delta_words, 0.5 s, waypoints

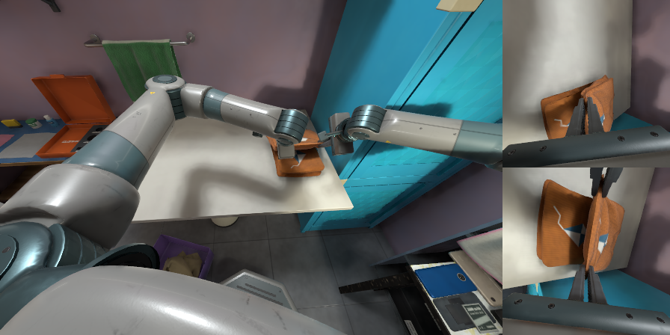R 286 463 510, -1 81 59, -8 -59 80, 8. L 114 463 495, 7 80 59, -8 -59 80, 7. Base. Head 18 50. Camera 569, 0 77 64, 100 0 0

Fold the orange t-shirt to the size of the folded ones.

R right 1 down 8 near 6 tipaway 1 close 1 L right 1 down 8 near 6 tipaway 1 close 2 B500500500
